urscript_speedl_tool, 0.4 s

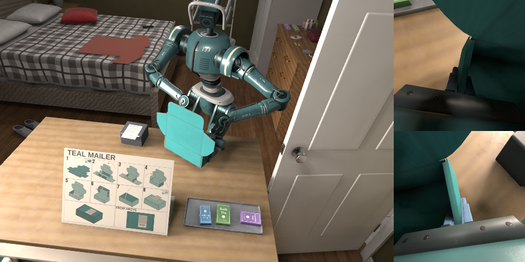R -62 914 1099, -28 88 -38, -80 0 59, 9. L 113 914 956, -28 89 -37, -81 -1 59, 9. Base. Camera 973, 4 61 79, 100 -7 0

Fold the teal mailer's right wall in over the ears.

speedl(in_tool([0.000, 0.000, 0.000, 0.00, 0.00, 0.00]), a=5) # right
rq_move(238) # right
speedl(in_tool([0.000, 0.000, 0.000, 0.00, 0.00, 0.00]), a=5) # left
rq_move(237) # left
set_base([-0.015, 0.067, -0.391])
